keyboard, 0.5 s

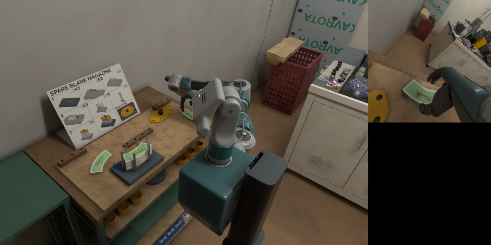R 70 868 1261, 0 100 0, 80 0 60, 61, tips 15 8 124, 24 85 125, 7 85 125, -10 40 66, -21 39 59. Base. Camera 936, 3 61 79, 100 -5 0

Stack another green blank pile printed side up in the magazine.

> d2 f14 s2 x1
